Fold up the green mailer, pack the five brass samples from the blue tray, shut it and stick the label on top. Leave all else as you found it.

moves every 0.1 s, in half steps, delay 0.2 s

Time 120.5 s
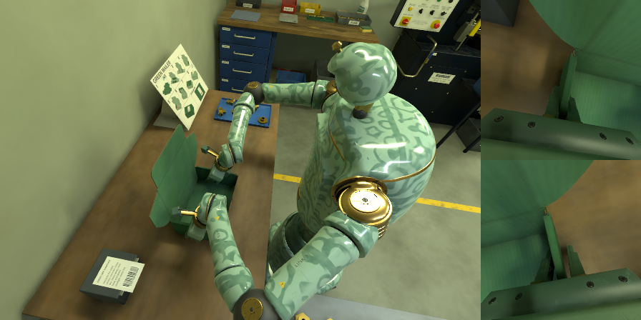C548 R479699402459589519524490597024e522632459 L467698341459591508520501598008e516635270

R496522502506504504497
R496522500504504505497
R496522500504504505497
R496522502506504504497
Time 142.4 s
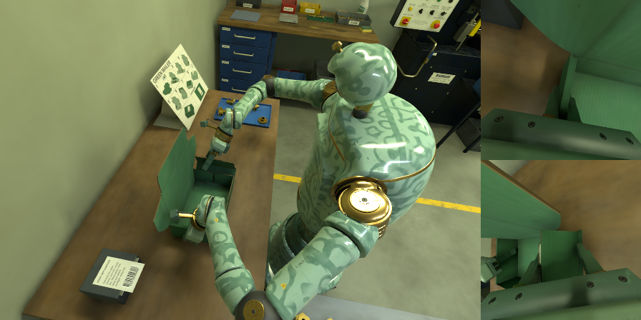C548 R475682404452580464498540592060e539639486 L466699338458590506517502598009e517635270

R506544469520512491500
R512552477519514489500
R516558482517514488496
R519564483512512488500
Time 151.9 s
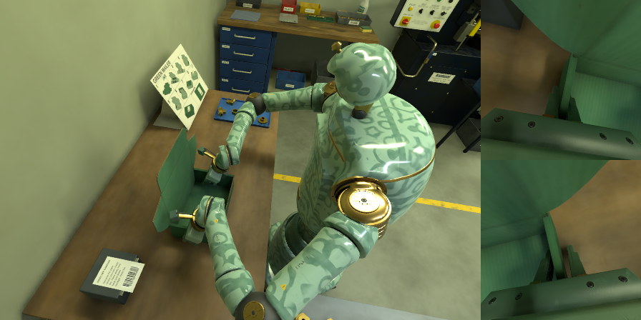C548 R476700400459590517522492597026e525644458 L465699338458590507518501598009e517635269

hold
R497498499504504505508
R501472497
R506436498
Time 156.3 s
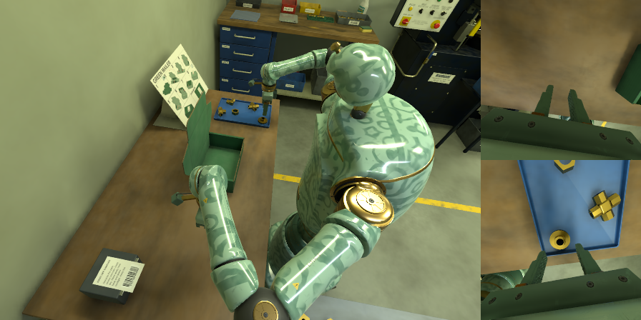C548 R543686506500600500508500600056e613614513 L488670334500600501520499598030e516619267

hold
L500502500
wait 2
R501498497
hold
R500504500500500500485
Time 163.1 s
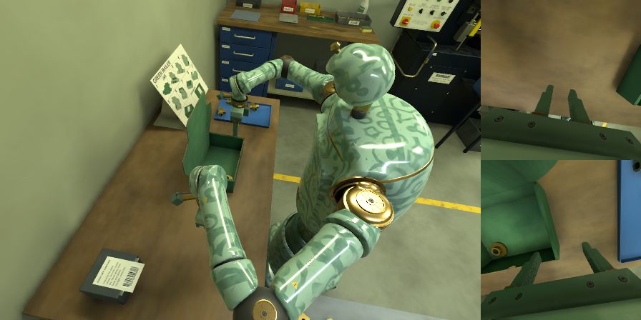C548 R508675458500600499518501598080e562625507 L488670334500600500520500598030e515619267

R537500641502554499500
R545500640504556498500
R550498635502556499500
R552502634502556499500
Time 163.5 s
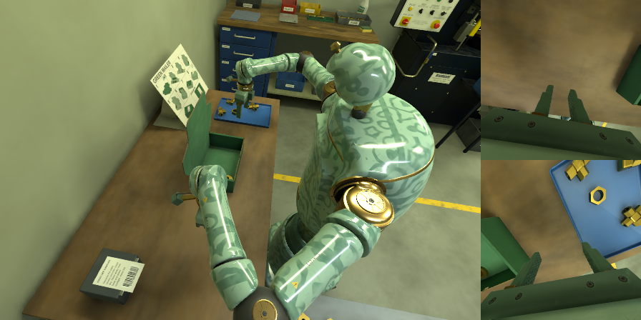C548 R514675489500600499544501590080e583622514 L488670334500600500520500598030e515619267

R549518629502556499500
R546538622502556499500
R538550597502556499500
R528552569503552501500
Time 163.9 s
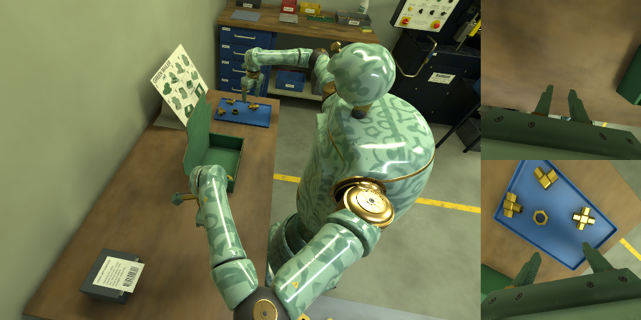C548 R525677518500600499578501563080e597619515 L488670334500600500520500598030e515619267

R515532535503532501500
hold
R500500500
hold
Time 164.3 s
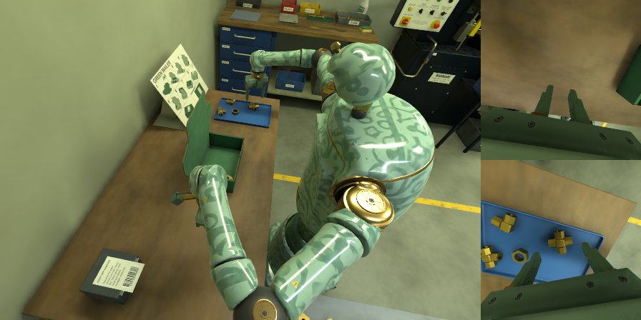C548 R531686534500600499595500533080e600619515 L488670334500600500520500598030e515619267

R499506498500502500494
R500532496500510500500
R499558494500516500500
R500560496500512500500
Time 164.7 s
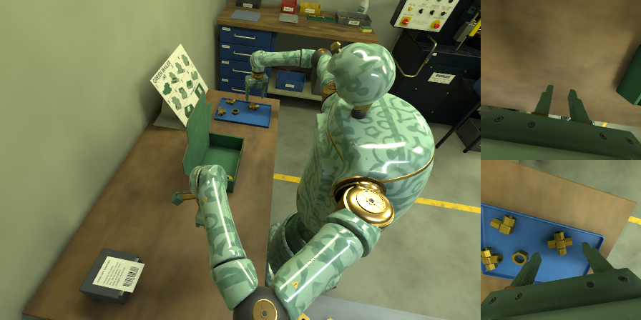C548 R531687534500600499595500532077e600619515 L488670334500600500520500598030e515619267

R501548497
R502528499
R502514499
R500506500
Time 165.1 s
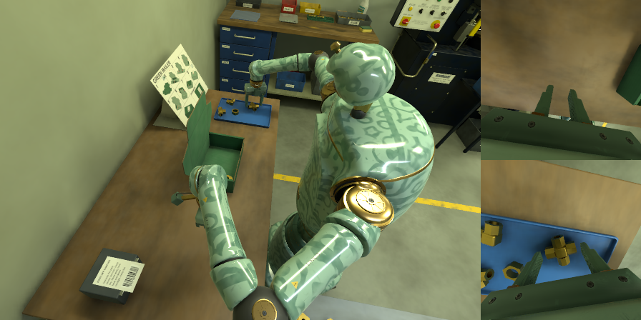C548 R531699533500600499597500524074e597622515 L488670334500600500520500598030e515619267

hold
hold
R502498499500500500460
R502498499500500500460
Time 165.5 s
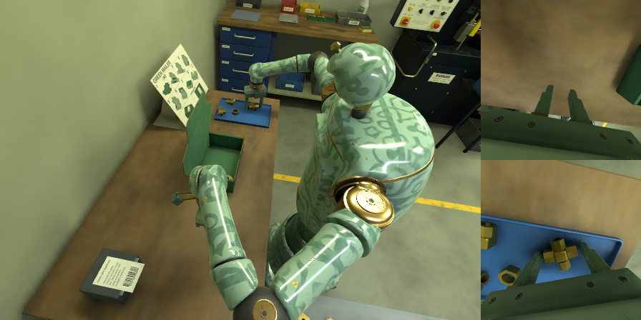C548 R531701533500600499597500524074e597622515 L488670334500600500520500598030e515619267

R500498500500500500460
R500498500500500500490
R500498500500500500490
R500498500500500500490
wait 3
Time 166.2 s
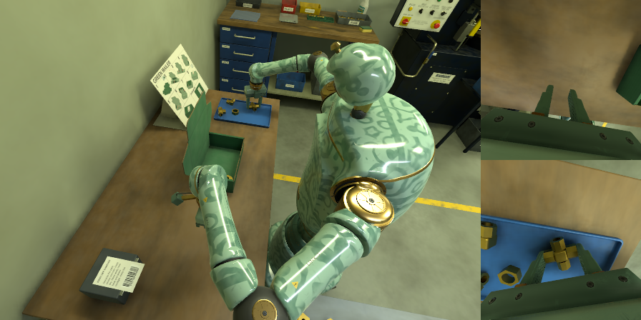C548 R531701533500600499597500524057e597622515 L488670334500600500520500598030e515619267

hold
R498462496
R492426486501496502500
R472406460500470500500
R451404432499442498500
R433420411500430500500
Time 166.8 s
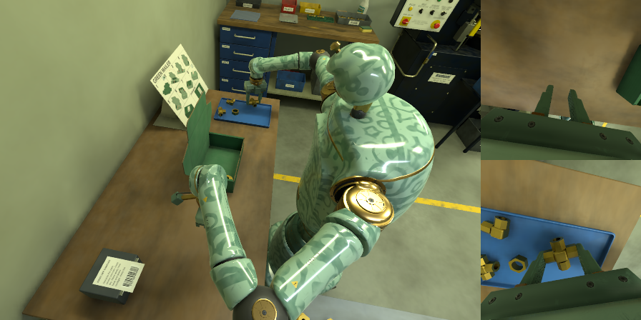C548 R529691531500600500596501528057e598620515 L488670334500600500520500598030e515619267

R425442397500428500500e431504497
R419466389499428498500
R418482385500428500500
R421496384498428501500
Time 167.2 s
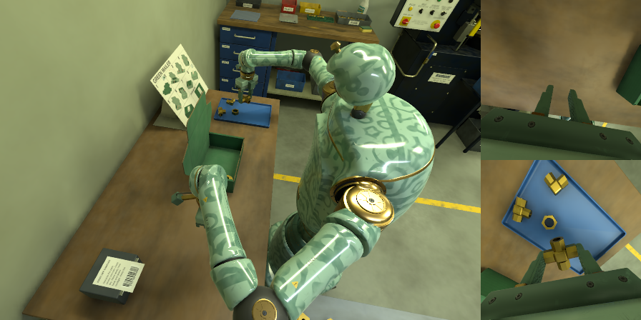C548 R515676511500600500569500572057e589621515 L488670334500600500520500598030e515619267

R429496381498432501500
R444496372498454501500
R459498365498476501500
R469498363
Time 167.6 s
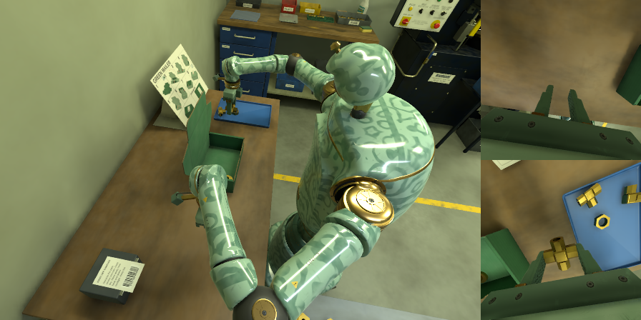C548 R498675485501600500525500597057e569624510 L488670334500600500520500598030e515619267

R473498363501498502500
R474498361
R474498361498500501500
R475498363
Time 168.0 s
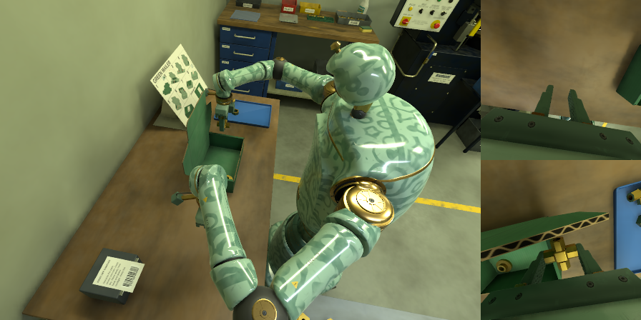C548 R491675455501600501518499598057e550625500 L488670334500600500520500598030e515619267

R475500363
R476514369e434514409
R478536383
R488570427
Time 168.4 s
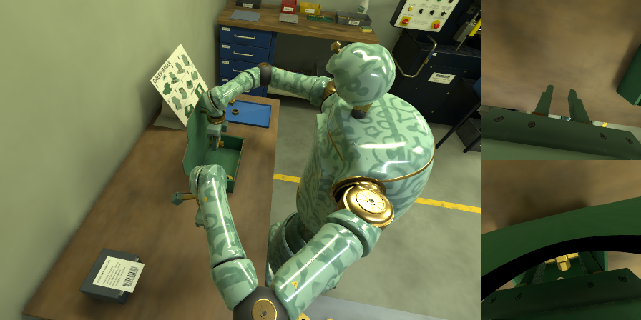C548 R485676425501600500518500598057e533624483 L488670334500600500520500598030e515619267

R497592473
R501588497
R502570504
R502544504
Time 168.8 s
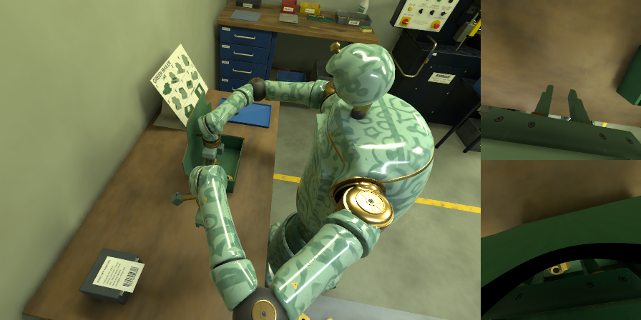C548 R483692411501600500518500598057e526634469 L488670334500600500520500598030e515619267

R502524504501500502510
R502510504498500501509
hold
hold
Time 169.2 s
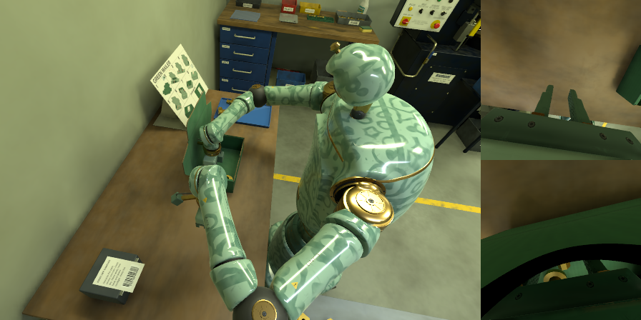C548 R483701411500600500518500598067e527641468 L488670334500600500520500598030e515619267

hold
hold
R500458500
R501416502
R502390510
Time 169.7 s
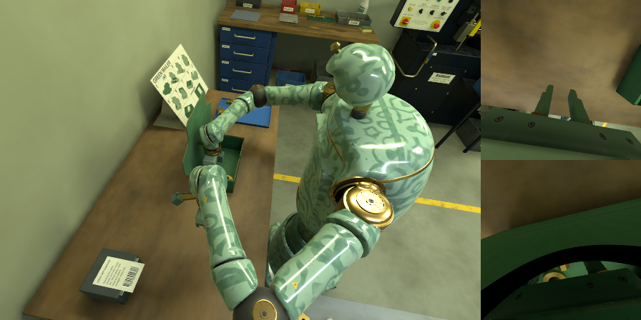C548 R483700412501600499518501598066e528641468 L488670334500600500520500598030e515619267

R505386526502502499500
R514418568e524452555
R524460610502500499492e551484582
R527486632 L501498502
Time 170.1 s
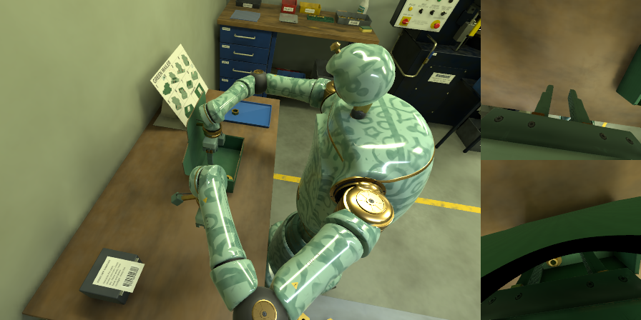C548 R483677416500600500518501598066e527627473 L488670334500600500520500598030e515619267

R528496634
R528500634
R528500634
R528500634
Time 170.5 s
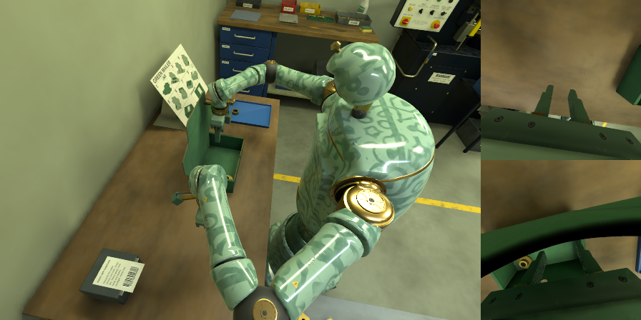C548 R489675444500600500518500598058e540625491 L488670334500600500520500598030e516619267

R528500634
R528500634501508497500
R527498632501516497500
R529498633502518499500
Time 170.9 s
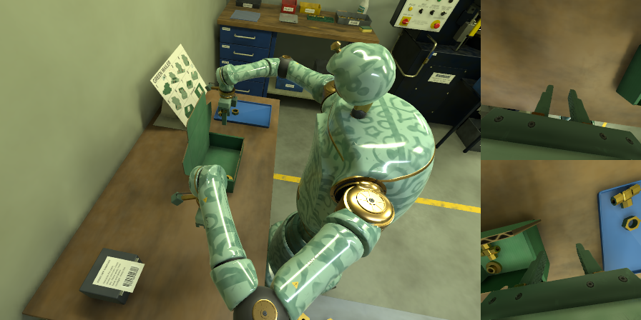C548 R495675473500600499519501598058e557625505 L488670334500600500520500598030e516619267

R531502631502518499500
R532518628502518499500
R529536616501518502500
R524550590501518502500
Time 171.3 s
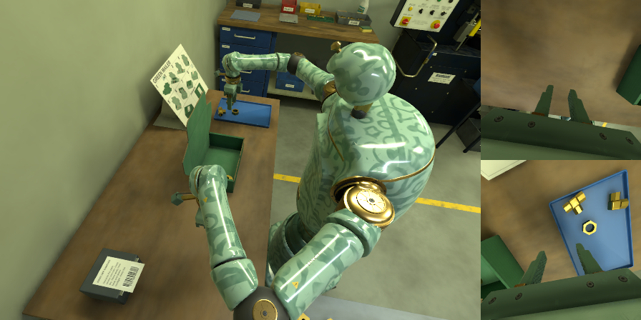C548 R501675502501600499532501595058e571624511 L488670334500600500520500598030e515619267

R516552563502518499500
R509532531
R501512508
hold
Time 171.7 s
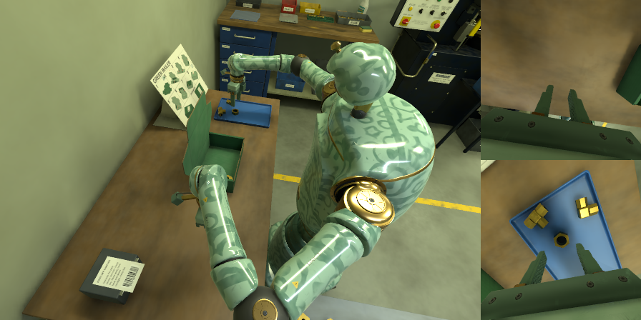C548 R505686520501600499544501590058e577626512 L488670334500600500520500598030e515619267

hold
hold
hold
R501498497
R500498496
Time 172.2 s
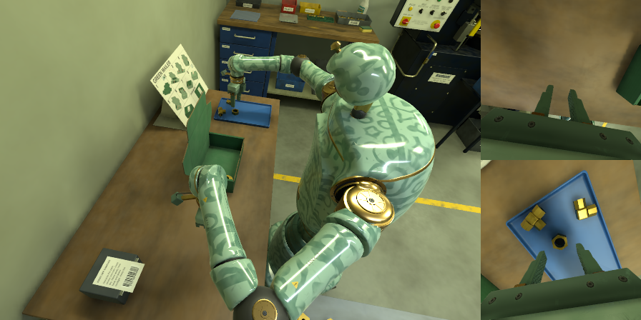C548 R505686520501600499544500590058e577626512 L488670334500600500520500598030e515619267

hold
hold
hold
R501532497500500500494
R500564496
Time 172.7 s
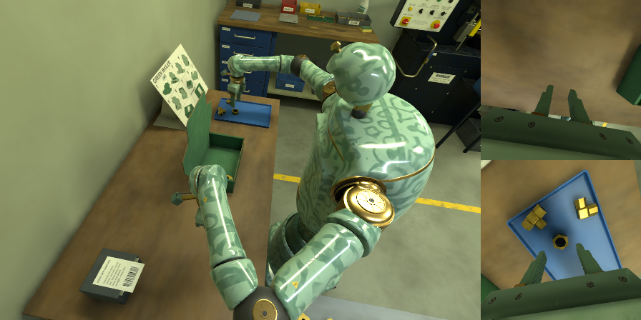C548 R505686520501600500544500590058e577626512 L488670334500600500520500598030e515619267

R499564498
R500546500
R502528499
R502514499
